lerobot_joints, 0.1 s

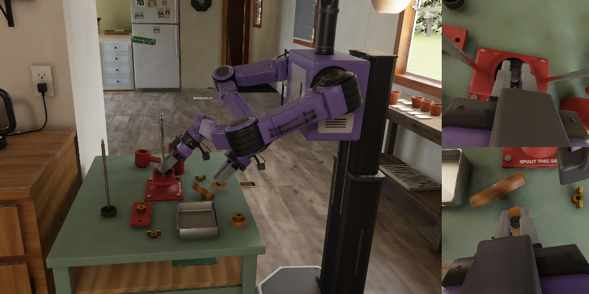R joints 81 15 58 122 -133 -95 141, 386 31 55, 68 20 -71, 29 -96 0, 18. L joints 69 19 86 93 -129 -92 118, 582 8 88, 70 5 -71, 8 -100 0, 18. Torso joints 728. Base. Camera 453 1287 616, -5 -94 -33, -100 5 2
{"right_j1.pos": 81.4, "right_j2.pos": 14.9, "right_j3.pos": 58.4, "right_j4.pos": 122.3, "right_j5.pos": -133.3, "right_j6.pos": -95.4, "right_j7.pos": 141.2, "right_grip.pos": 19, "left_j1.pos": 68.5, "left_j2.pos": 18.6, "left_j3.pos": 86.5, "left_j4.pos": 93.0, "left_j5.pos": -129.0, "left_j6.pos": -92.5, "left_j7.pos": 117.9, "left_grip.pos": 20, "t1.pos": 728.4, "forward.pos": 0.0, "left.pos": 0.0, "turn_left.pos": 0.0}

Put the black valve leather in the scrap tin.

{"right_j1.pos": 81.4, "right_j2.pos": 14.9, "right_j3.pos": 58.4, "right_j4.pos": 122.3, "right_j5.pos": -133.3, "right_j6.pos": -95.4, "right_j7.pos": 141.2, "right_grip.pos": 0, "left_j1.pos": 68.9, "left_j2.pos": 18.7, "left_j3.pos": 86.8, "left_j4.pos": 93.5, "left_j5.pos": -128.3, "left_j6.pos": -93.1, "left_j7.pos": 117.9, "left_grip.pos": 0, "t1.pos": 728.5, "forward.pos": 0.0, "left.pos": 0.0, "turn_left.pos": 0.0}
